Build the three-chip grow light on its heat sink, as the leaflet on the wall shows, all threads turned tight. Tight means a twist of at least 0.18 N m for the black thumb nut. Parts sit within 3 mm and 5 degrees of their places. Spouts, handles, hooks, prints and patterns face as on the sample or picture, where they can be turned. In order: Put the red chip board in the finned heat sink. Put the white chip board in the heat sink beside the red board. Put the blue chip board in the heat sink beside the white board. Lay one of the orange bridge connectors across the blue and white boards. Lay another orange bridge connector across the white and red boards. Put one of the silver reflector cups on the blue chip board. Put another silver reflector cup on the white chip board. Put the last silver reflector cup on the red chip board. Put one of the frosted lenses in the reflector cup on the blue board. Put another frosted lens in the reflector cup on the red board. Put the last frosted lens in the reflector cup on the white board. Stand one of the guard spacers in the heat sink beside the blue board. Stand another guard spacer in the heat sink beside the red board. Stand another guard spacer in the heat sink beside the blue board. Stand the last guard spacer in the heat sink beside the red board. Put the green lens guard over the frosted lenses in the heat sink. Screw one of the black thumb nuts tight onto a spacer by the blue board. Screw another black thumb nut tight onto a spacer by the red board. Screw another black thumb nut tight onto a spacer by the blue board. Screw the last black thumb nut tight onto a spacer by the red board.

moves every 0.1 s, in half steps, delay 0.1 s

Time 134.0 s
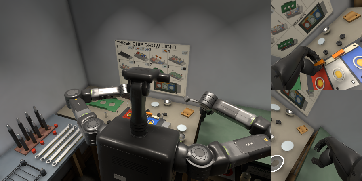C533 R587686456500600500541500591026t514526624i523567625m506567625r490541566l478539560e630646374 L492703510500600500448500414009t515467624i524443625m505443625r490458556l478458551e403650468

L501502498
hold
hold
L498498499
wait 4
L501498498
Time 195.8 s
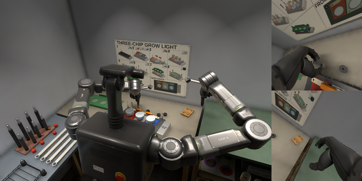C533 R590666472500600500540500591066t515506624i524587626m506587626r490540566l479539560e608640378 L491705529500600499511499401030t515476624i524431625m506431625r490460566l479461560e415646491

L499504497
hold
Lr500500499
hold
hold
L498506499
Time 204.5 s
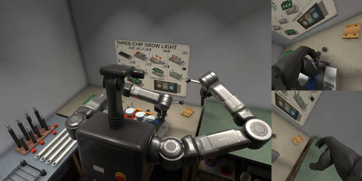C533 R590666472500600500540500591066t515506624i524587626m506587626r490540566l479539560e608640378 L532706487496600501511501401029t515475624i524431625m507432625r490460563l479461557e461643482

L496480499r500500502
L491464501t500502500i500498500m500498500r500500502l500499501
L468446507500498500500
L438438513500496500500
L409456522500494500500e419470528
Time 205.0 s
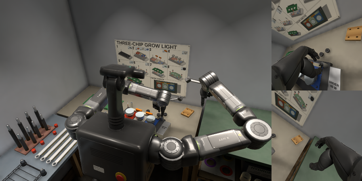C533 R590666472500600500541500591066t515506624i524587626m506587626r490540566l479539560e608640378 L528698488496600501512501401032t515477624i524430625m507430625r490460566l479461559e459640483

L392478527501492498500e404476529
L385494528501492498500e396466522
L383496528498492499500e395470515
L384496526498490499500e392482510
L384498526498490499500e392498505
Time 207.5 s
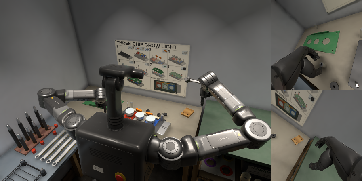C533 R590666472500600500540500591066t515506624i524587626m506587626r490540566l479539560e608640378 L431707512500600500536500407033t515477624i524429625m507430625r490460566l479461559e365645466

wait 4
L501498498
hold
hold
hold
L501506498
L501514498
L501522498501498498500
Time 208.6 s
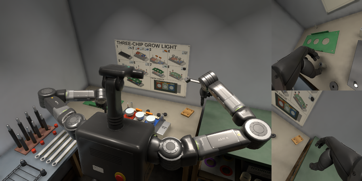C533 R590666472500600500540500591066t515506624i524587626m506587626r490540566l479539560e608640378 L432708512500600500536500407033t515477624i524429625m507430625r490460566l479461559e365645467

L500526500t500497500i500502500m500503500
L501524498t500495500i500504500m500505500
L501520498i500504500
Lt500496500i500504500m500505500
Lt500496500i500504500m500505500
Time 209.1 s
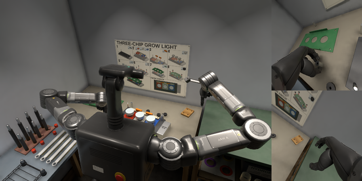C533 R590666472500600500540500591066t515506624i524587626m506587626r490540566l479539560e608640378 L432714512500600500536500407024t515473624i524433625m507434625r490460566l479461559e366647468

L499498497i500504500m500505500
Lt500496500i500504500m500505500
Lt500497500i500504500m500505500
Lt500496500i500504500m500505500
Lt500501500i500504500m499500500
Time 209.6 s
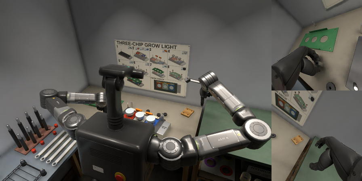C533 R590666472500600500540500591066t515506624i524587626m506587626r490540566l479539560e608640378 L432714512500600500536500407013t515469624i524439625m507441626r490460566l479461559e366647468

L501492498i500505500
L501478498t500497499i500501500m500502499
L514458492t501491498i499501499m500505498r500500499l500500499
L533440480t501490498r500500497l500500497
L554430469t501493499i499502499e536468530
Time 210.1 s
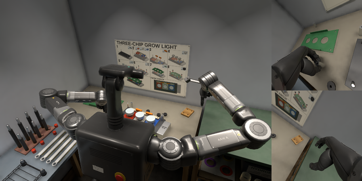C533 R589666472500600500541500591066t515506624i524587626m506587626r490540566l479539560e608640378 L433709511500600500536500407011t515468624i524441625m506442625r490460565l479461559e366646468

L565430462t500493499i499504499m500504499r500500497e552458538
L571430458t500492498m500505499r500500497l501499498
L573432457t500491497m500505498l501499498
L566440458i500505498r500500497l501499498
L557450466t500490497m500506497l500499498
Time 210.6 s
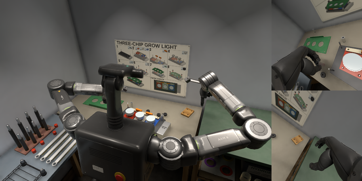C533 R590666472500600500541500591066t515506624i524587626m506587626r490540566l479539560e607639378 L450692502500600500536500407010t516467624i523441626m506443626r490460561l479460555e378637476

L539468476i499505498r500499497l500500498
L517490489l500500498
L501504496t500489497r500499498l500499498
L498506499r500499498
L498504499l500499499
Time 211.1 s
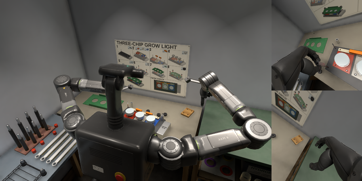C533 R590666472500600500540500591066t515506624i524587626m506587626r490540566l479539560e607639378 L457688498500600500536500407010t516468624i524441625m507443625r490459557l478459552e387633481

Lr500499499
L498502499r499498499
hold
hold
hold
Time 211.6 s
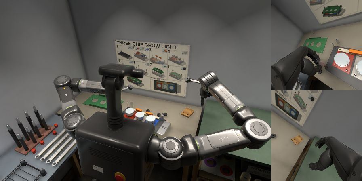C533 R590666472500600500541500591066t515506624i524587626m506587626r490540566l479539560e607639378 L457688498500600500536500407010t516468624i524441625m507443625r490457556l478458551e387634481

L498500499498500510500e517486506
L498504499496500518500e533476510
L500508500496500516500
L501510498e514482503
L499512497
L497510497
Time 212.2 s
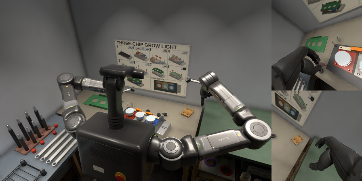C533 R590666472500600500541500591066t515506624i524587626m506587626r490540566l479539560e608640378 L456690498491600498536501407010t516468624i524441625m507443625r489457556l478458551e392630482

L498506499
hold
Lt499489497m499506497
hold
hold
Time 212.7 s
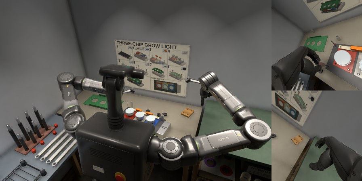C533 R590666472500600500541500591066t515506624i524587626m506587626r490540566l479539560e608640378 L456692498492600498536501407010t516468624i523441625m507443625r489457556l478458551e392630482

L499512497
L498526499
L498542499
L498548499
L497550497
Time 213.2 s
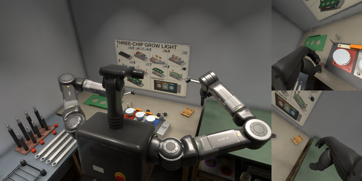C533 R590666472500600500540500591066t515506624i524587626m506587626r490540566l479539560e608640378 L456697498492600498536501407010t515468624i523441625m506443625r489457556l478458551e393633483

L497544497
L499526497
L498512499
hold
hold
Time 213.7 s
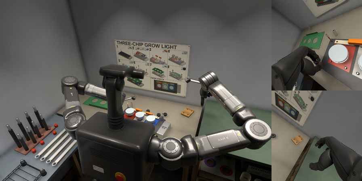C533 R590666472500600500540500591066t515506624i524587626m506587626r490540566l479539560e608640378 L456706498492600498536501407010t515468624i523441625m506443625r489457556l478458551e394637485

hold
Lt499491497i500503499m500504498
Lt500497500i500501500m500501500
Lt500501500i500499500m500499500
L498498499t500501500i500498500m500499500
Lt500502500i500498500m500498500
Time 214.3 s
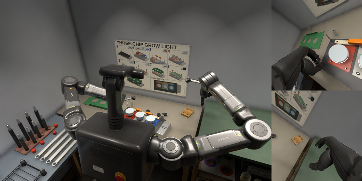C533 R590666472500600500541500591066t515506624i524587626m506587626r490540566l479539560e608640378 L456706498492600498536501407012t515469625i524441625m506442625r489457556l478458551e394637485

Lt500502500i500497500m500497500
Lt500505500i500494500m500492500r500501501l500501501
L499498497t500506500i500493500m500491500r500501502l500500503
Lt500504500r500502506l501502505
Lm500496500r500501504l500501503
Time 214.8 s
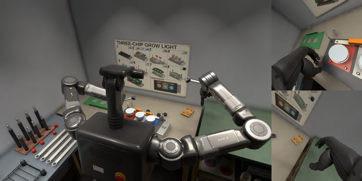C533 R590666472500600500540500591066t515506624i524587626m506587626r490540566l479539560e608640378 L456706498492600498536501407026t515475625i524433625m506434625r490458558l478459553e394637485

Lr500501507l501502505
hold
Lr500501503
Lr500500502
L498496499l500500501
hold
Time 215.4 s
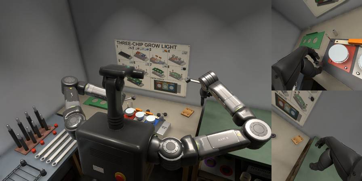C533 R590666472500600500540500591066t515506624i524587626m506587626r490540566l479539560e608640378 L456706498492600498536501407029t515476625i524432625m506431625r490460565l479461559e394637485

L498492499
L500480500e499482497
L503462503t500501500i500497500m500498500
L513440524501500498500
L525430548i500498500
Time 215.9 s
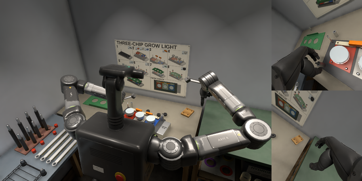C533 R590666472500600500540500591066t515506624i524587626m506587626r490540566l479539560e608640378 L457702499492600498536501407029t515476625i524431625m506431625r490459566l478461560e394635484

L540444576501500496500t500501500
L551472593502500494500e538490512
L556494603503500492500e550500516
L557498606503500492500e551506517
L556504603503500492500e560512518
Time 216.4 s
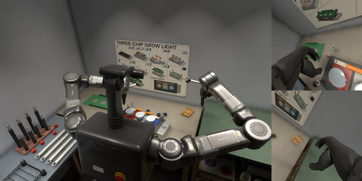C533 R590666472500600500541500591066t515506624i524587626m506587626r490540566l479539560e608640378 L467692517495600499537500407032t515477625i524429625m506429625r490459566l478461560e401631486

L552514598503502492500e558520517
L537546569e546532515
L519572537e532538512
L506568513
L499546502
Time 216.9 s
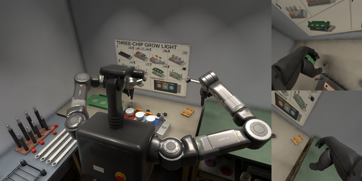C533 R590666472500600500540500591066t515506624i524587626m506587626r490540566l479539560e608640378 L478700537499600499536499407033t515477625i524429625m506429625r490459566l478461560e413636490

L498522499
L499510497501500498500
L498504499
hold
L498500499
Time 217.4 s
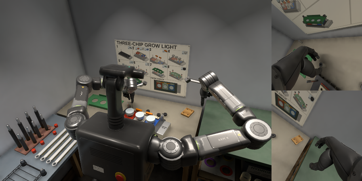C533 R590666472500600500541500591066t515506624i524587626m506587626r490540566l479539560e608640378 L478707538500600500536500407033t515477625i524429625m506429625r490459566l478461560e414640490

hold
hold
L499506497
L499514497
L499524497
L498526499t500496500i500502500m500503500
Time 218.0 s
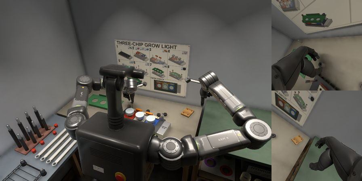C533 R590666472500600500541500591066t515506624i524587626m506587626r490540566l479539560e608640378 L478708538500600500536500407033t515477625i524429625m506429625r490459566l478461560e414641490

L496524499t500494500i500504500m500505500
L496518499t500494500m500505500
L498510499t500494500i500504500m500505500
Lt500495500i500504500m500505500
Lt500495500i500504500m500505500
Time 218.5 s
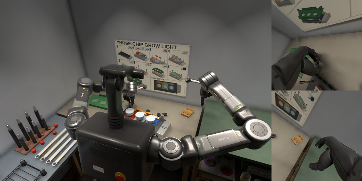C533 R590666472500600500540500591066t515506624i524587626m506587626r490540566l479539560e608640378 L478714538500600500536500407021t515470625i524433625m506435625r490459566l478461560e414644491

Lt500495500i500504500m500505500
Lt500495500i500504500m500505500
Lt500500499i500504500m500500499
Li500504500m500499499
hold
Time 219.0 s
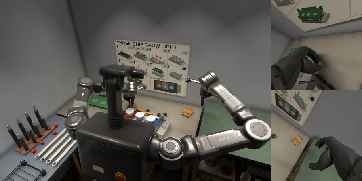C533 R590666472500600500540500591066t515506624i524587626m506587626r490540566l479539560e608640378 L478714538500600500536500407012t515467625i524439625m506439626r490459566l478461560e414644491

Lt500492498i499501499m500504499r500500499
L496498499t501487497i499502499m500506499r500500497l501500497
Lt501491498i499500499m500504499
Li499503499m500504499r500500497
Lt501492498i499504499m500505498r500500497l501499497
